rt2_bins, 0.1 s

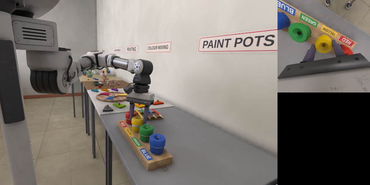R 524 -152 864, -11 -5 -99, -36 93 0, 54. Base. Camera 97 -594 1130, 67 70 -23, 73 -68 5

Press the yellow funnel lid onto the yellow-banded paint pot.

0 129 128 128 131 123 128 143 128 128 128
